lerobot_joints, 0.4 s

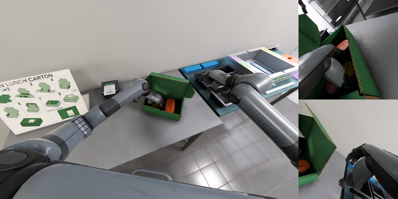R joints 10 61 -15 123 49 -47 17, 590 -233 1027, 31 15 -94, 84 43 34, 54, tips 17 12 124, 27 82 124, 6 82 124, -16 82 121. L joints 33 27 -39 87 71 -69 -55, 547 26 823, 4 -5 -100, 4 100 -5, 45, tips 16 -14 124, 26 -76 125, 6 -75 125, -14 -68 121. Torso joints 697. Base. Head 8 52. Camera 125 10 1445, 61 9 -79, 14 -99 0
{"right_j1.pos": 10.3, "right_j2.pos": 60.7, "right_j3.pos": -15.3, "right_j4.pos": 123.2, "right_j5.pos": 48.6, "right_j6.pos": -46.7, "right_j7.pos": 17.1, "right_grip.pos": 56, "right_thumb_x.pos": 16.9, "right_thumb_y.pos": 11.7, "right_thumb_z.pos": 123.8, "right_index_x.pos": 26.7, "right_index_y.pos": 81.6, "right_index_z.pos": 124.4, "right_middle_x.pos": 5.6, "right_middle_y.pos": 82.1, "right_middle_z.pos": 124.2, "right_ring_x.pos": -15.7, "right_ring_y.pos": 82.0, "right_ring_z.pos": 121.1, "left_j1.pos": 32.7, "left_j2.pos": 26.5, "left_j3.pos": -38.8, "left_j4.pos": 87.0, "left_j5.pos": 71.4, "left_j6.pos": -68.9, "left_j7.pos": -55.2, "left_grip.pos": 47, "left_thumb_x.pos": 16.5, "left_thumb_y.pos": -14.0, "left_thumb_z.pos": 123.6, "left_index_x.pos": 26.1, "left_index_y.pos": -75.6, "left_index_z.pos": 125.0, "left_middle_x.pos": 5.6, "left_middle_y.pos": -75.3, "left_middle_z.pos": 125.0, "left_ring_x.pos": -14.4, "left_ring_y.pos": -67.9, "left_ring_z.pos": 121.3, "t1.pos": 697.2, "forward.pos": 0.0, "left.pos": 0.0, "turn_left.pos": 0.0, "pan.pos": 8.1, "tilt.pos": 52.1}

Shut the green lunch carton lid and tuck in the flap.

{"right_j1.pos": 10.3, "right_j2.pos": 60.7, "right_j3.pos": -15.4, "right_j4.pos": 123.2, "right_j5.pos": 48.6, "right_j6.pos": -46.8, "right_j7.pos": 17.1, "right_grip.pos": 56, "right_thumb_x.pos": 17.2, "right_thumb_y.pos": 11.0, "right_thumb_z.pos": 123.3, "right_index_x.pos": 26.8, "right_index_y.pos": 81.2, "right_index_z.pos": 124.9, "right_middle_x.pos": 5.6, "right_middle_y.pos": 82.3, "right_middle_z.pos": 124.2, "right_ring_x.pos": -15.6, "right_ring_y.pos": 81.8, "right_ring_z.pos": 121.1, "left_j1.pos": 31.5, "left_j2.pos": 28.6, "left_j3.pos": -35.8, "left_j4.pos": 93.2, "left_j5.pos": 72.5, "left_j6.pos": -70.3, "left_j7.pos": -50.6, "left_grip.pos": 66, "left_thumb_x.pos": 16.5, "left_thumb_y.pos": -6.5, "left_thumb_z.pos": 123.6, "left_index_x.pos": 27.2, "left_index_y.pos": -86.1, "left_index_z.pos": 125.0, "left_middle_x.pos": 5.6, "left_middle_y.pos": -86.8, "left_middle_z.pos": 125.0, "left_ring_x.pos": -16.0, "left_ring_y.pos": -84.0, "left_ring_z.pos": 121.4, "t1.pos": 697.2, "forward.pos": 0.0, "left.pos": 0.0, "turn_left.pos": 0.0, "pan.pos": 8.1, "tilt.pos": 52.1}
